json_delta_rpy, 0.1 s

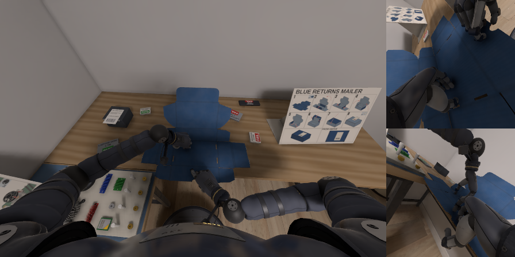R 308 -18 -10, 38 28 -88, 71 53 47, 29, tips 16 16 107, 16 78 108, 6 43 75, -10 40 66, -22 39 60. L 471 60 20, 30 18 -94, -12 98 15, 28, tips 15 -24 124, 20 -64 123, 4 -70 125, -12 -70 122, -28 -72 109. Base. Head -1 52. Camera 123 -2 629, 61 -1 -79, -1 -100 0

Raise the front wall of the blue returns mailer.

{"right": {"position": {"x": 6.2, "y": -0.6, "z": 1.8}, "rotation": {"roll": -0.3, "pitch": 0.3, "yaw": 0.0}}, "left": {"grip": 0.32, "index": {"index_x": -0.1, "index_y": -0.9, "index_z": 0.3}}}
